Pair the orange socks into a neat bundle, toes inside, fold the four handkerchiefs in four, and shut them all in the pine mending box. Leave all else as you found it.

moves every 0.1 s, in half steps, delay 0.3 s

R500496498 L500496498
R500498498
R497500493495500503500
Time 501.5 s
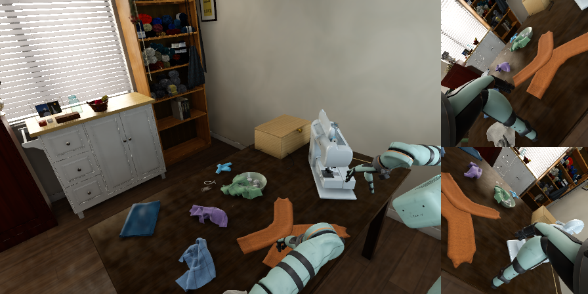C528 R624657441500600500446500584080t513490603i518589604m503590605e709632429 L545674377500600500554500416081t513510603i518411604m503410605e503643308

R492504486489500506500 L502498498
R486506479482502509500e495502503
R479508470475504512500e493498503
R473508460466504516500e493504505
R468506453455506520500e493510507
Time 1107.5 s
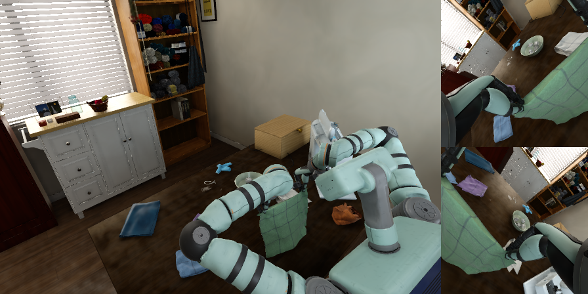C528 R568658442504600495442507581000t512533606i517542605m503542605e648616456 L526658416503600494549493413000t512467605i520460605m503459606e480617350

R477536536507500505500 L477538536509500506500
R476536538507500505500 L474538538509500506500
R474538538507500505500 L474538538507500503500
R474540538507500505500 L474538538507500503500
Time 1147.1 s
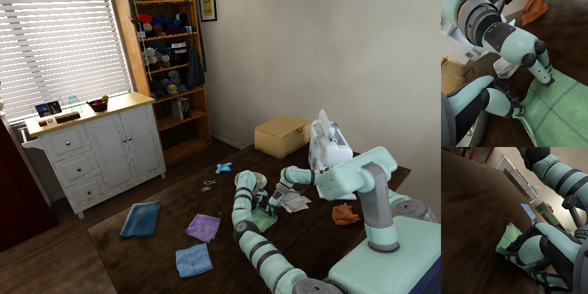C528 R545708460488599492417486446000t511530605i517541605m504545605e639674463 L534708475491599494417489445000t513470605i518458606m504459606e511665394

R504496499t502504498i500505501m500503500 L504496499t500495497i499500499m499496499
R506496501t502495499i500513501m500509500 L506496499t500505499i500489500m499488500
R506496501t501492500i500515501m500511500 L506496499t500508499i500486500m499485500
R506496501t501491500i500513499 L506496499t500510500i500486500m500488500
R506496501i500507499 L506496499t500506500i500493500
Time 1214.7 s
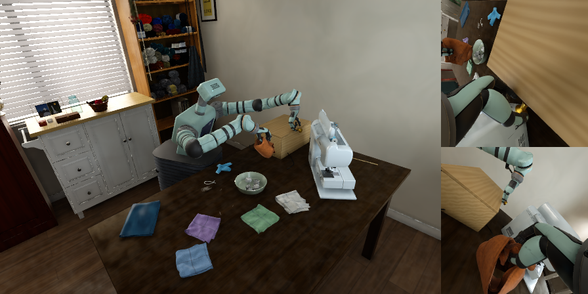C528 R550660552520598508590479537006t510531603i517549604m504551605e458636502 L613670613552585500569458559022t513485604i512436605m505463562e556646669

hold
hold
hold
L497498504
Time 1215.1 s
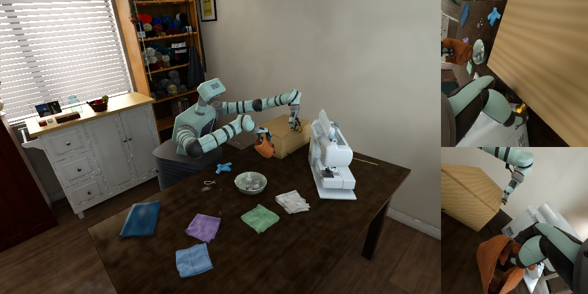C528 R550660552520598508590479537006t510531603i517549604m504551605e458636502 L613670613552585500569458559022t513485604i513436605m505463562e556646669

L499498504502498500500
L500500502502498502500
L502504500502498502500
L502506500504498503500
L502508500
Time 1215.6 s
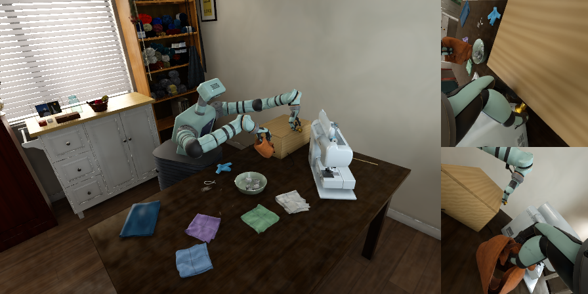C528 R550660552520598508590479537006t510531603i517549604m504551605e458636502 L613670613552585501569458559022t513485604i512436605m505463562e556646669

L504508503
L501506504
L499506506
L499506506
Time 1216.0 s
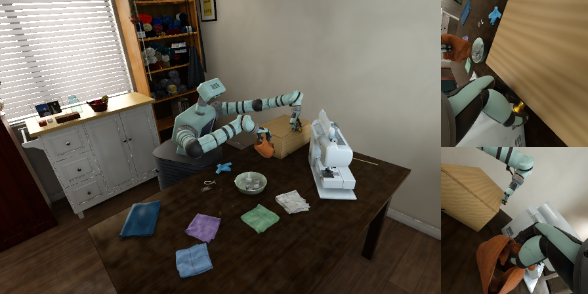C528 R550660552520598508590479537006t510531603i517549604m504551605e458636502 L614672613550586503569458559022t513485604i512436605m505463562e555645665

Li501500501
hold
hold
Lt500499500i502504500
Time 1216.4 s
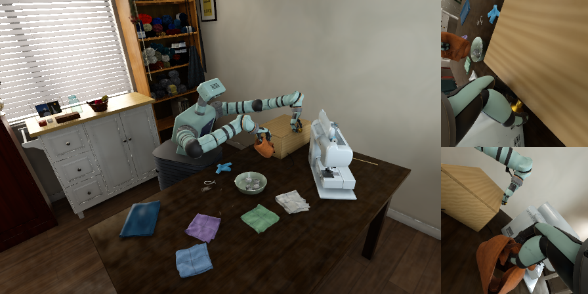C528 R550660552520598508590479537006t510531603i517549604m504551605e458636502 L615673613550586503569458559022t513485604i512436605m505463562e555645665

Lt500495500i501509499
hold
Lt500496500
Lt500496500i500505500
Li500505500
Lt500496500
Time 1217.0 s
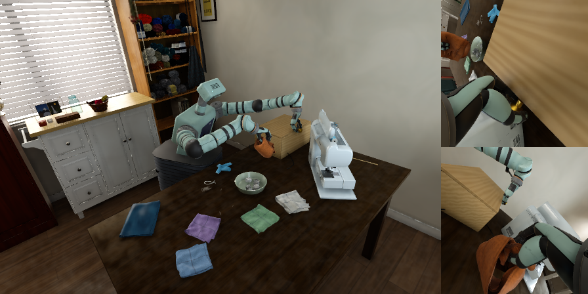C528 R550660552520598508590479537006t510531603i517549604m504551605e458636502 L615674613550586503569458559015t513481604i513442605m505463562e555645665

Lt500496500i501506500
Lt500496500
Lt500496500i501506500
Lt499496500i500501500
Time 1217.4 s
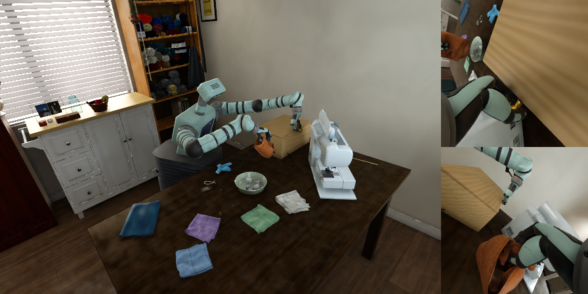C528 R550660552520598508590479537006t510531603i517549604m504551605e458636502 L615674613550586503569458559010t513477604i513446605m505463562e555645665

Lt499496500
Lt500495500
Lt500495500i500501499
Lt500495500
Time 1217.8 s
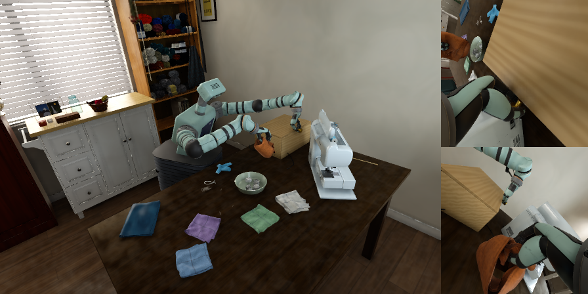C528 R550660552520598508590479537006t510531603i517549604m504551605e458636502 L615674613550586503569458559004t513472605i513448606m505463562e555645665

Lt500497499i501506499
Lt501494497i502511497m500500498
Lt501490496i502515496m500500497
hold
Li502512496m500500497
hold
Lm500500497
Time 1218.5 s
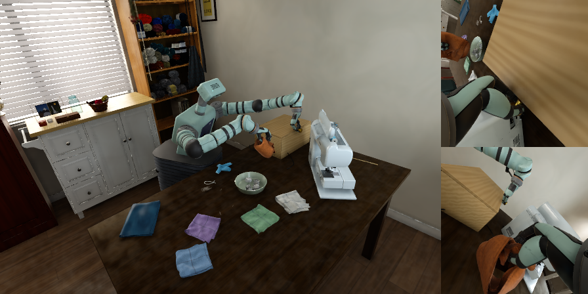C528 R550660552520598508590479537006t510531603i517549604m504551605e458636502 L615674613550586503569458559000t513469604i513450606m505463560e555645665

hold
hold
Lm500500498
hold
hold
Lm500500498
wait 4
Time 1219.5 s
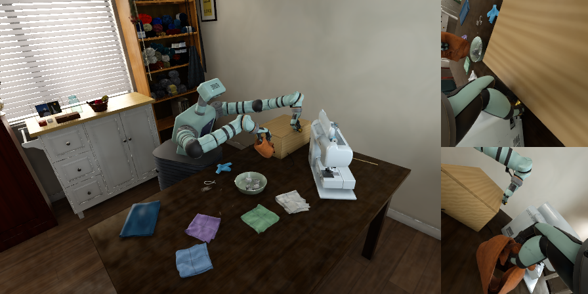C528 R550660552520598508590479537006t510531603i517549604m504551605e458636502 L615674613550586503569458559000t513469604i513450606m505463554e555645665

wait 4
L495494503
L495492503498500498500
L495486503
L495482505496498497500t501490497i502511497m500499499
L493478505494498497500t501490496i502512496
L493474505495498495500i502511496
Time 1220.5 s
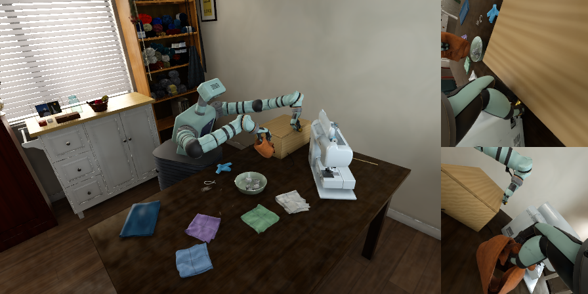C528 R550660552520598508590479537006t510531603i517549604m504551605e458636502 L615673613551586502568458559000t513469604i513450606m505463554e555645665

L493468507495498495500i502512495
L493464507493496495500t501493497i501508497
L490462508493496495500t501495499i501505499m500501501
L490462510493496495500m500501502
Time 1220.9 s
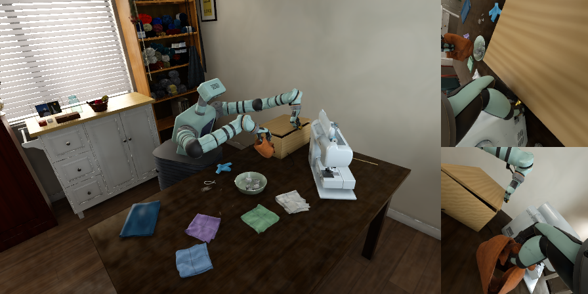C528 R550660552520598508590479537006t510531603i517549604m504551605e458636502 L615669613553585501566458562001t513469604i513450606m505462553e555645668

L490458510491496494500
L488456512491496494500t501494498i501508497
L487456514491496494500t500495499i500506498m500500501
L487458514489496494500m500500501
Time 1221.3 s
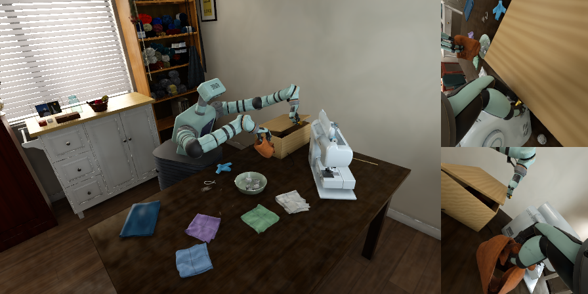C528 R550660552520598508590479537006t510531603i517549604m504551605e458636502 L614661615557582498562459566001t513470604i513449606m505463554e556643673

L485460515489496494500
L485460515491496494500t501495498m500500501
L485462515491498494500
L485464515493498495500
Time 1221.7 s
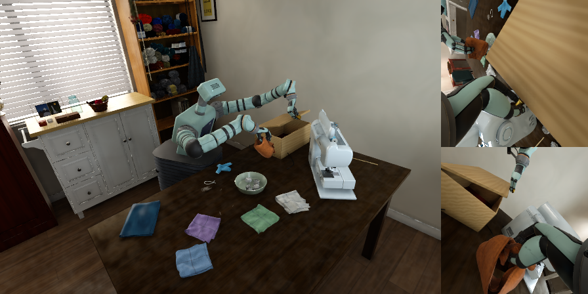C528 R550660552520598508590479537006t510531603i517549604m504551605e458636502 L612652617561579493558461571001t513470605i513449606m505463555e556642679

L490478510
L495490505498500500500
L498496502
hold
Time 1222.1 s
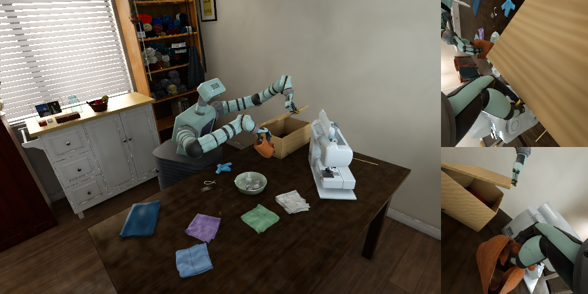C528 R550660552520598508590479537006t510531603i517549604m504551605e458636502 L609644620564576490555463575001t513470604i513449606m505463556e556641685

L496496501
L493490505498498500500
L490482508496498497500
L488478512494498497500
L487474514493498497500
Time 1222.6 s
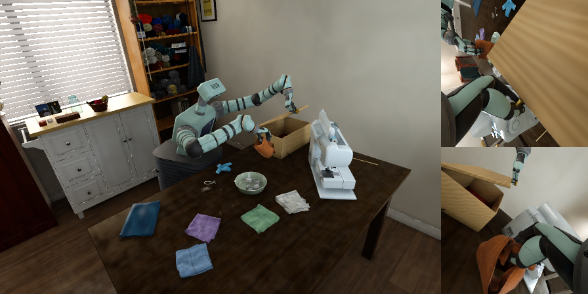C528 R550660552520598508590479537006t510531603i517549604m504551605e458636502 L609644620564576490555463575001t513470604i513449606m505463556e555640685

L484470517493498497500
L482468519491498496500
L479466522491496494500
L477464526489496494500
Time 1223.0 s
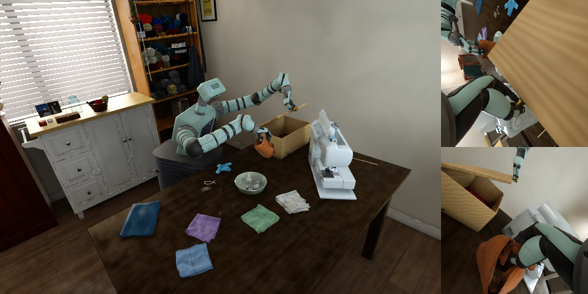C528 R550660552520598508590479537006t510531603i517549604m504551605e458636502 L607640622566574488553465577001t513470604i513449606m505463556e555640689

L474464528489496496500
L474466528489496496500
L474468528489498494500
L472470529489498496500
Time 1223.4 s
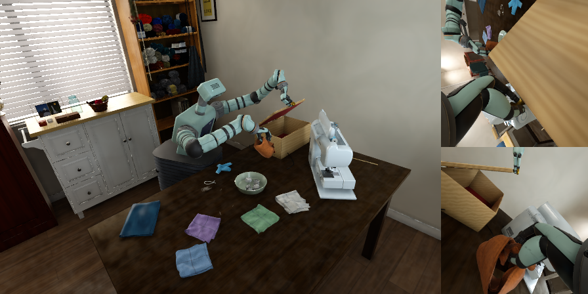C528 R550660552520598508590479537006t510531603i517549604m504551605e458636502 L604633626570570484550469581001t513470604i513449606m505463556e554639696

L472472531489498496500
L472472531489498496500
L472474531489498496500
L469476533489498496500
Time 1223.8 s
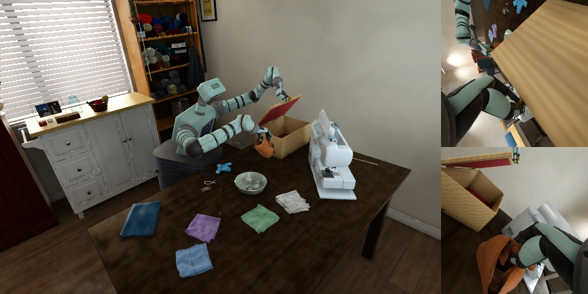C528 R550660552520598508590479537006t510531603i517549604m504551605e458636502 L598627632572566480547475585001t513470604i513449606m505463556e551639704

L469478533489498496500t500495499
L469478533489498496500t500493498i501507498
L469480535487498495500t500492498i501508498m500500499
L469484535487500495500t501491497i502509497m500500498
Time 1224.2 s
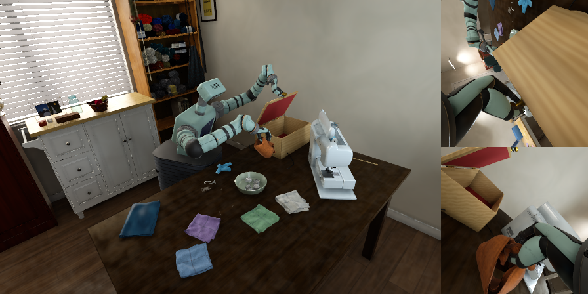C528 R550660552520598508590479537006t510531603i517549604m504551605e458636502 L593621639575561475544481588001t513470604i513449606m505463556e548640714

L469486535489500496500t501490497i502510497
L469486535488498498500i502511496m500499498e465504544
L469490533490498498500t501489496i501512496
L472492529491500496500
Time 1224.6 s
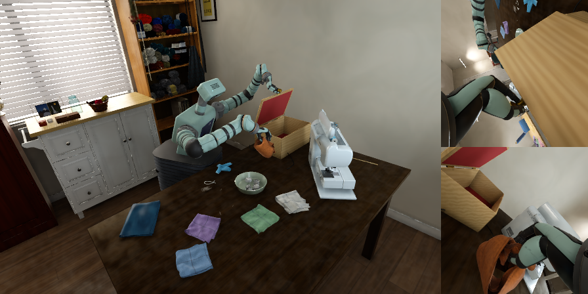C528 R550660552520598508590479537006t510531603i517549604m504551605e458636502 L586618647578555470542488590001t513470604i513450606m505463555e542641724

L475494526493500497500i502511496
L477494522494500499500
L482496519494500499500
L485498515494500499500
